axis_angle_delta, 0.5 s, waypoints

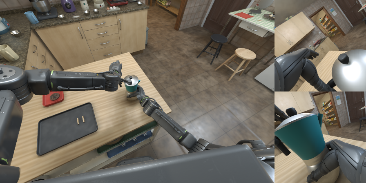R 545 -36 40, 49 76 -42, 84 -54 1, 77, tips 14 -10 103, 18 77 106, 4 83 106, -10 85 103, -22 81 89. L 593 19 161, 42 -6 -91, -90 12 -42, 81, tips 16 21 97, 17 -97 101, 3 -98 101, -11 -98 97, -24 -96 79. Base. Camera 124 -11 622, 57 -9 -81, -15 -99 0

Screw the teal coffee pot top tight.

right position: 0.0 0.0 -0.4; rotation: 0.50 0.85 0.15 0.5; gripper: 6.2; thumb: -0.4 3.4 0.3; index: -0.2 -2.5 -0.2; middle: -0.1 -1.5 -0.1; ring: 0.0 -0.5 0.1; little: 0.1 -0.2 0.1
left position: -1.7 -0.5 -0.2; rotation: 0.17 0.98 -0.02 1.0; thumb: 0.0 -0.2 0.1; index: 0.1 -0.3 -0.2; little: 0.0 0.0 0.0
base: 0.0 0.0 0.0
